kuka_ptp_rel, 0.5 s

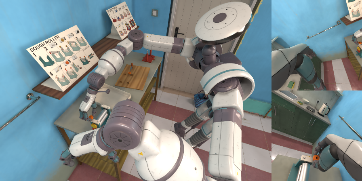R joints 118 15 -108 78 93 -38 11, 819 161 1001, 0 1 -100, 60 80 0, 20, tips 21 36 153, 33 76 154, 8 77 154. L joints 75 67 -10 99 69 -100 13, 656 565 1295, 0 0 -100, -100 0 0, 119, tips 21 14 152, 30 -130 154, 6 -130 154. Torso joints 488. Base. Camera 516 785 1796, 1 -75 -67, -100 -1 0

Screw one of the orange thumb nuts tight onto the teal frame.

R: PTP_REL {A1 3.11, A2 -1.36, A3 -5.05, A4 2.42, A5 -8.37, A6 1.44, A7 18.71}
R: GRIP(4.9)
L: PTP_REL {A1 0.07, A2 0.04, A3 0.06, A4 -0.03, A5 0.05, A6 -0.02, A7 -0.04}
